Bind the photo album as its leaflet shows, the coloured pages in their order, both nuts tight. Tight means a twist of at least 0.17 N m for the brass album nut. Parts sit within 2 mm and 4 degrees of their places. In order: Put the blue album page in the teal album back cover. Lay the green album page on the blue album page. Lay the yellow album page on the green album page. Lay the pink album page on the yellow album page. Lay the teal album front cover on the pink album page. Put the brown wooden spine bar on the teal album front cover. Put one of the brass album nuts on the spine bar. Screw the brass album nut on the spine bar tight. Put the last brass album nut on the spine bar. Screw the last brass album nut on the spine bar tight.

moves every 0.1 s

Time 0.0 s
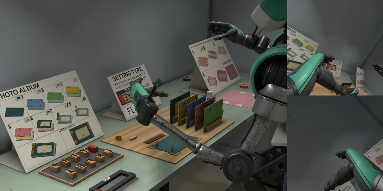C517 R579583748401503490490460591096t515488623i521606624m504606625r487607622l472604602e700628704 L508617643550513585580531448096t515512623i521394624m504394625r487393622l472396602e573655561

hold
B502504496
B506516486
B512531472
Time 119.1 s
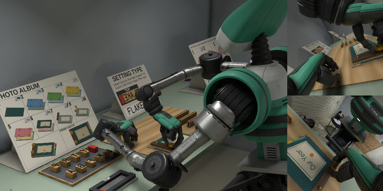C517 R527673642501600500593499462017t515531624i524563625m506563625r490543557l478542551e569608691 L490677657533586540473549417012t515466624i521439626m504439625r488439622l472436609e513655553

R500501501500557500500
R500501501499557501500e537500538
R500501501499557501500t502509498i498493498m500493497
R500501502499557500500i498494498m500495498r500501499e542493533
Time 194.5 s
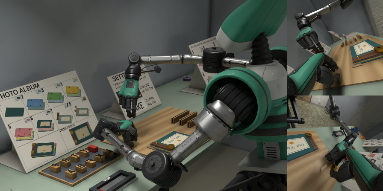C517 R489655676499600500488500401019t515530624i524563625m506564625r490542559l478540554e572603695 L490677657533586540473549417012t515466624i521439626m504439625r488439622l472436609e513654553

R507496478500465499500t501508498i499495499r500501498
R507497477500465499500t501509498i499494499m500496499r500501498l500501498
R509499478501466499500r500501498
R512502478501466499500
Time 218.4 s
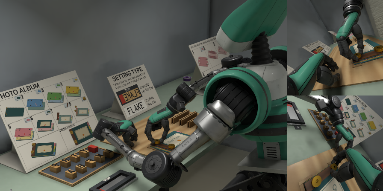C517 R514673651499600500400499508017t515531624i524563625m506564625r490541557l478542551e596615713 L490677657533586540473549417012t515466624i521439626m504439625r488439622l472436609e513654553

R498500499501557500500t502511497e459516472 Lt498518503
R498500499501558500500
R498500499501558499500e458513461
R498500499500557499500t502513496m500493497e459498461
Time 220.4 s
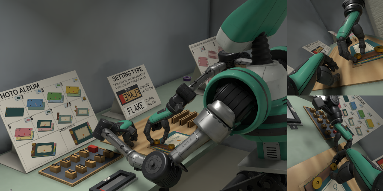C517 R514673651500600501400499505028t515526624i524568625m506570625r490542558l478541553e592608712 L490677657533586540473549417012t515466624i521439626m504439625r488439622l472436609e513654553

R500500501498449500500t500498500r500498506l501498505
R499499502498455501500i499501501r500499504l500500503
R498500502499460501500r500500504l500500503
R497500503499463501500r500500502l500500502
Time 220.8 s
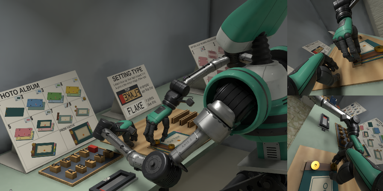C517 R514673651499600500416499446030t515524624i523570626m506570625r490541563l478540557e599603715 L490677657533586540473549417012t515466624i521439626m504439625r488439622l472436609e513654553

R497500502499463500500r500500502
R498500501499463500500r500500502e494527496
R499501501499462500500r500500502l501500501e492540493
R499502502500455499500r500499501
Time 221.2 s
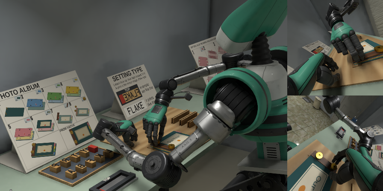C517 R514673652499600499454499411030t515524624i523569626m506570625r490541566l479540559e596611714 L490677657533586540473549417012t515466624i521439626m504439625r488439622l472436609e513654553

R498501502500446499500
R497500500500440500500l500499501
R498501500500438500500
R498501500500438500500e451494456
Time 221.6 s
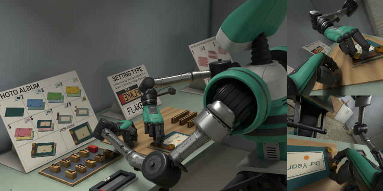C517 R513673652500600498535498406030t515524624i523569626m506570625r490540566l479539560e581618703 L490677657533586540473549417012t515467624i521439626m504439625r488439622l472436609e513654553

R498500500501438499500
R498499500502437500500e459486451
R498500500502438500500
R498500501502455500500
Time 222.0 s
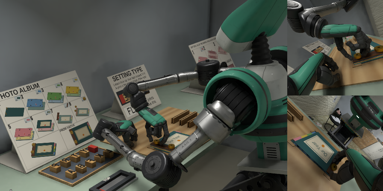C517 R513673651501600498593498465030t515524624i523569626m506570625r490540566l478539560e566614684 L490677657533586540473549417012t515466624i521439626m504439625r488439622l472436609e513654553

R498500501502478499500
hold
hold
hold
hold
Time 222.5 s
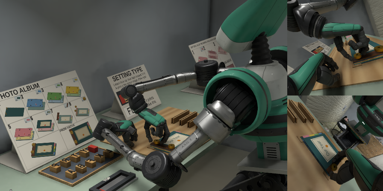C517 R513673652502600500597498474030t515524624i523569626m506570625r490540566l478539560e563613680 L490677657533586540473549417012t515466624i521439626m504439625r488439622l472436609e513654553

R499500500500501500500t500502501i500495500m500496500
R499500500500503500500t500504501i500494500m500495500
R499501501500508500500i500494500m500495500
R499501501500515500500t500506500m500495500e505499510
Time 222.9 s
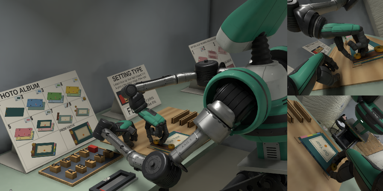C517 R513673651502600500594498467022t515528625i524564626m506566625r490540566l478539560e564613681 L490677657533586540473549417012t515466624i521439626m504439625r488439622l472436609e513654553

R500501502500531500500t501504499i500497499m500499499
R500501502500546501500t501509497i499495498m500496498r500500498l500500498
R500501502500555500500r500500497l501500497e532508542
R500500501499558500500t501510497i499495498m499494498r500500497
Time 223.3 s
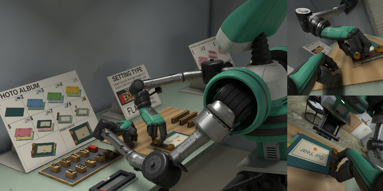C517 R513673652501600500557499418018t515531624i523563625m507566625r490540564l479539558e571615693 L490677657533586540473549417012t515467624i521439626m504439625r488439622l472436609e513655553

R500500501499558500500t501514496i499492498m499491497r500500497l501501497e543503543
R500500501499558501500t501516495i499491497m499490496r500500497
R499500501499558501500r500500497l501500498e545495535
R499500501499557501500t501516495i498490497m500489496r500500497l500500498 Lt498517503
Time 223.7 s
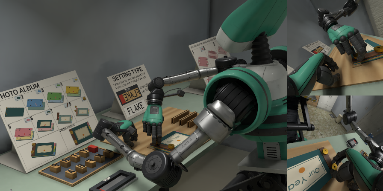C517 R514674652500600500490500401016t515532624i524562625m506565625r490540561l479540555e588616708 L490677657533586540473549417012t515467624i521439626m504439625r488439622l472436609e513654553

R499499501499552501500t501515495l500500498
R499500501499547501500r500501497l500500498e523481515
R499500501499544500500t500514496i499491498m500490497l500501498
R499500501500542500500t500513496i499492498m500491497e510488506
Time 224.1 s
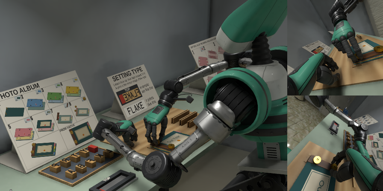C517 R514673651500600499424499434016t516532624i524562625m506565625r490541557l479540552e598609715 L490677657533586540473549417012t515466624i521439626m504439625r488439622l472436609e513654553

R499500500500541500500t500512496r499501499 Lt498518502
R499500500500543500500t500511497i498494498m500493498l500501499
R499500500500546500500t500510497i499495498m499494498r500502499
R498500499500550501500t500508498i499496499
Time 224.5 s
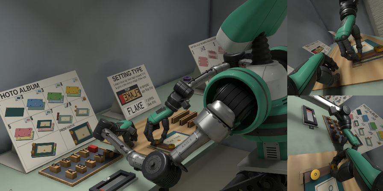C517 R514673651499600499400499490017t515531624i524562625m506565626r490542556l478542551e598610715 L490677657533586540473549417012t515466624i521439626m504439625r488439622l472436609e513654553

R498500499501554501500
R498500500501556500500i499496499e463514476 Lt497518503
R498500500501557500500t500508498m500494498
R498500500501557500500t500507498m500495498e458514464
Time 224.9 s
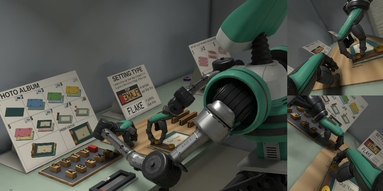C517 R513673651498600500422498563017t514531624i524561625m506565625r490543556l478542551e586617706 L490677657533586540473549417012t515466624i521439626m504439625r488439622l472436609e513654553

R499500499500558499500i499497499e460511461
R499500499500551499500e465498465
R499500499501531499500 Lt497519502
hold
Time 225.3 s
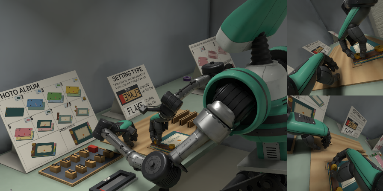C517 R513673651499600502469498595017t514530624i523561625m506565625r490543556l478542551e573618694 L490677657533586540473549417012t515466624i521439626m504439625r488439622l472436609e513654553

Rt502509498
hold
hold
R500500500500498500500t501508498e500493502
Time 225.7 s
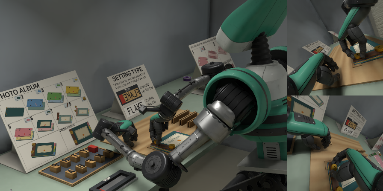C517 R513673650499600502469498595017t514531624i524562625m506565625r490543556l478542551e573618693 L490677657533586540473549417012t515466624i521439626m504439625r488439622l472436609e513654553

R500500500500495500500t500503499i500498499m500498499e500488504
R500499501500487500500t500499500i500501500m500501500e504482509
R500500501499476499500t500499500
R500500501499460499500t500498500i500502500m500502500
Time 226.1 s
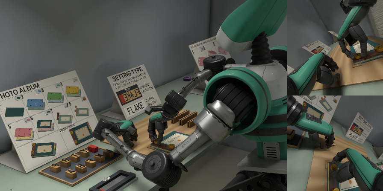C517 R513673650499600502453498588020t515529624i524563625m506566625r490543556l478542551e574612697 L490677657533586540473549417012t515466624i521439626m504439625r488439622l472436609e513654553

R501501501499447499500t499498500i500503500m500502500
R501501502500440500500t499496500i500504500m500504500
R501501502500438501500t500496500i500505500m500503500r500500503l500500503e545487534
R500500502499441501500i500504500r500499504l500499503
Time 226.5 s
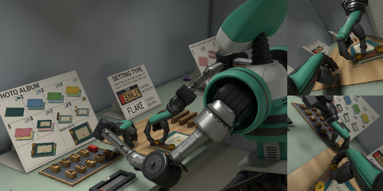C517 R513674651499600501402499518029t514525624i524568625m506570626r490543558l478541552e589608710 L490677657533586540473549417012t515466624i521439626m504439625r488439622l472436609e513654553

R500500502499445500500r500498507l501498506
R499500502499451500500r499499504l500499504e519484510
R499500502499458501500r499501503l500500503
R498499502498462501500r500500502l500500502
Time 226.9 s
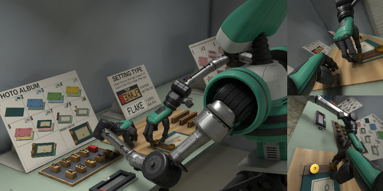C517 R514674651499600500411499455030t515524624i524569625m506570626r490542563l478540557e598602715 L490677657533586540473549417012t515466624i521439626m504439625r488439622l472436609e513654553

R498500502499464500500r500500502
R497499502499463500500
R498500501499463500500r500499501l501500501e496534497
R499501501499461500500r500499501e492545493
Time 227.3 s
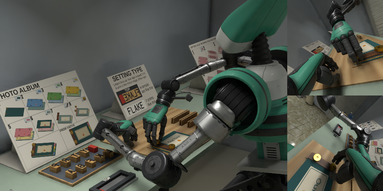C517 R513673651499600499445499417030t515524624i524569625m506570626r490541565l479540559e597606714 L490677657533586540473549417012t515466624i521439626m504439625r488439622l472436609e513654553

R499502502500454499500l500499501
R498501502500445500500r500500501
R497500501500439500500
R498501500500437500500e451502460 Lt497518502
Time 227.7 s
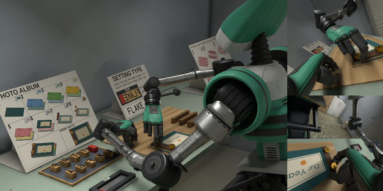C517 R513673652500600498518498402030t515524624i524569625m506570626r490540566l478539560e585617706 L490677657533586540473549417012t515467624i521439626m504439625r488439622l472436609e513655553

R498501499501437499500e450491454
R497500500501438499500
R497500500501438500500e461488450
R498500500501441500500
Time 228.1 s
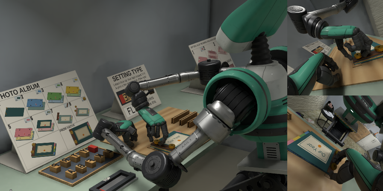C517 R513673651501600497587498450030t515524624i524569625m506570626r490541566l478539560e568614688 L490677657533586540473549417012t515466624i521439626m504439625r488439622l472436609e513654553

R498499500502460500500
R499500501502482500500
R499500503502496500500
R499501502 Lt498518503
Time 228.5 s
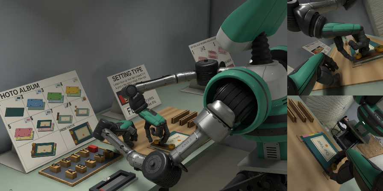C517 R513673651501600499597498474030t515524624i524569625m506570626r490541566l478539560e563613680 L490677657533586540473549417012t515466624i521439626m504439625r488439622l472436609e513654553

hold
hold
R500501501501501500500t500502500i500498500m500497500
R500501501501503500500t500505500i500495500m500495500
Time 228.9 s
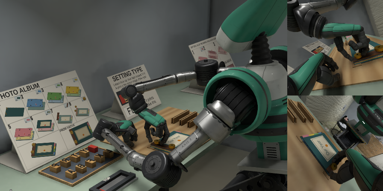C517 R513673652501600500596499473028t515525624i524568625m506569626r490541566l478539560e563613680 L490677657533586540473549417012t515466624i521439626m504439625r488439622l472436609e513654553

R500501501500507500500m500495500
R500500500499514500500t500504500i500495500m500499500
R500501501500531500500t500499500i500499500m500499499
R500501502500547500500t501506498i499497499m500496498r500500499l501500499
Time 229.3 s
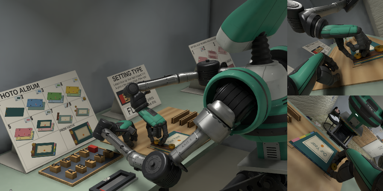C517 R513673651501600500588499453021t515529624i524565626m506566625r490541566l478539560e566614684 L490677657533586540473549417012t515466624i521439626m504439625r488439622l472436609e513654553

R500501502499556500500t502514496i499493498m500492497r500500497l501500497e532509543
R500500502499557500500t502522492i498489496m500488495
R500500501499557500500t503523492i498489496m500487495r500500497l501500497
R500500500499558500500t503522492i498488496r500500497l501501497e546502540
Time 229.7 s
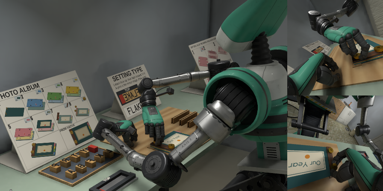C517 R513674652501600499520499402016t515532623i523563625m507565625r490540563l479539556e580618701 L490677657533586540473549417012t515466624i521439626m504439625r488439622l472436609e513654553

R500500500499558501500i499489496
R500500500500557501500t503520493i499490497r500500497l500500498
R500499500499551501500t503519493i498491497m499489496l500500498e534486522
R500499500499546501500t503517494i498492498r500501497l500500498 Lt497518502
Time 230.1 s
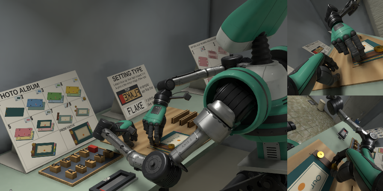C517 R514674651500600499447499415016t515532623i524563625m506565625r490540559l479540553e596615713 L490677657533586540473549417012t515466624i521439626m504439625r488439622l472436609e513654553

R500500500500543500500t503516495m499490497l500501498
R500500499500542500500t502515496i498492498r500501498e511492506
R500500499500541500500t502514496m500491497r500501498l500501499
R500500499500543500500t502513496i499493498m500492497l500501499 Lt497517503
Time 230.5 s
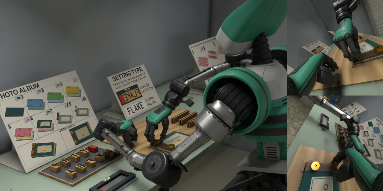C517 R514674651499600500409499458017t515532624i523563625m506564625r490542557l478541552e600611716 L490677657533586540473549417012t515466624i521439626m504439625r488439622l472436609e513654553

R499500499500547500500t502512496i499494498r499501499
R499500499500552500500t502510497i499495498m500493497r499501499
R498500499500555500500l500501500
R498500499501557500500e461515475
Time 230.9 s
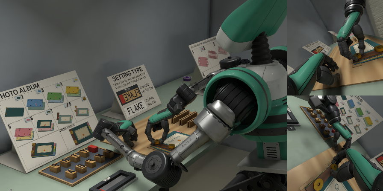C517 R514674651499600499404499529017t515531624i524563625m506564625r490543556l478542551e594617712 L490677657533586540473549417012t515466624i521439626m504439625r488439622l472436609e513654553

R498500499501558500500t502512496r500501500
R498500499501558500500t502513496m500493497e457516462
R498500499501558499500t502514496i499494499m500492497e458505460 Lt497518502
R499500499501550498500e464491466
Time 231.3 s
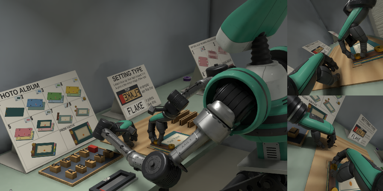C517 R513674651498600500446499584017t515531624i524563625m506564625r490543556l478542551e578622698 L490677657533586539473549417012t515466624i521439626m504439625r488439622l472436609e513654553

R500499500501529498500i499494498
R500499500501510499500
Rt502511497i499495498m499493497
Rt501508498i500497499m499495498
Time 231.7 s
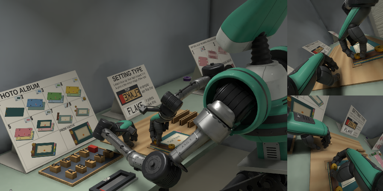C517 R513673650499600501469498595017t515531624i524563625m506564625r490543556l478542551e573620693 L490677657533586540473549417012t515466624i521439626m504439625r488439622l472436609e513654553

hold
Rt501507498
R500500500500499499500t501503499i499499499m500498499e499494501
R500500501500496500500t500499500i499500500m500501500e500490503
R500500501500488500500i500501500e503483509
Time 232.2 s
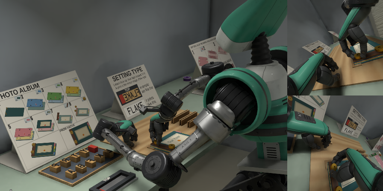C517 R513673650499600502467498594019t515530624i524564625m506565625r490543556l478542551e573618694 L490677657533586540473549417012t515466624i521439626m504439625r488439622l472436609e513654553

R500500501500479500500t500498500i500502500m500502500
R500500501499464499500t500498500i500502500m500502500
R500500501499449499500t500496500i500504500m500504500
R500500502499440500500t500497500i500503500m500503500
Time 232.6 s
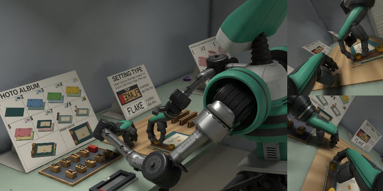C517 R513673650500600501428499569025t515527624i524566625m506568625r490543556l478542551e580612703 L490677657533586540473549417012t515466624i521439626m504439625r488439622l472436609e513655553

R501500502500438501500r500498503l501498502e545486534
R501500502499440501500t500498500i500501500r500499503l500499503
R500500501499443500500i500501500m501500500r500498507l501498505e532483519
R500501502499449500500l500499503
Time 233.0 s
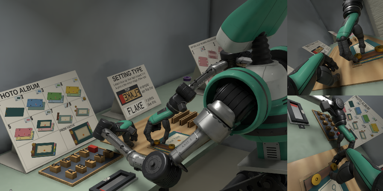C517 R514674651499600501400499502029t515525624i524569625m506570625r490542559l478541553e596606714 L490677657533586540473549417012t515466624i521439626m504439625r488439622l472436609e513654553

R498499502499457501500r500500504 Lt498518503
R498499503498462501500r500500502l500500502
R498500502499464500500r500500502
R497500502499464500500
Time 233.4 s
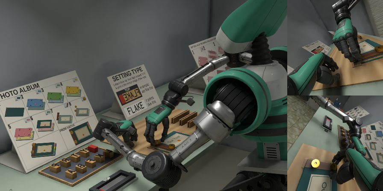C517 R514674651499600500417499445030t515524624i524569625m507569625r490541564l478540557e598602715 L490677657533586540473549417012t515466624i521439626m504439625r488439622l472436609e513654553

R498500501499463500500l501500502e495530496
R498500502499461500500r500499501e493543493
R499502502500454499500
R499502501500446499500l500499501
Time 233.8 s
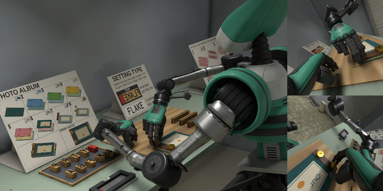C517 R514674652500600499464499407030t515524624i524569625m507569625r490540566l479540559e594615712 L490677657533586540473549417012t515466624i521439626m504439625r488439622l472436609e513654553

R498500500500440500500
R498501500500438500500
R497500500500437500500e450492455
R497500500501437500500 Lt497518502
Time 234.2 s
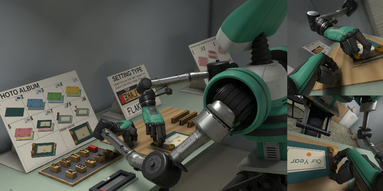C517 R513674652500600498547498412030t515524624i524569625m507569625r490540566l478539560e576617698 L490677657533586540473549417012t515466624i521439626m504439625r488439622l472436609e513654553

R497499500502438500500e460485451
R498501500502439500500
R498499501502457500500
R499500501502480499500
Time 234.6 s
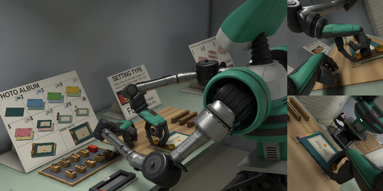C517 R513674651501600498595498470030t515524624i524569625m507569625r490540566l478539560e564613682 L490677657533586540473549417012t515466624i521439626m504439625r488439622l472436609e513654553

hold
hold
hold
hold
R498500501500501500500t500504500i500497500m500496500
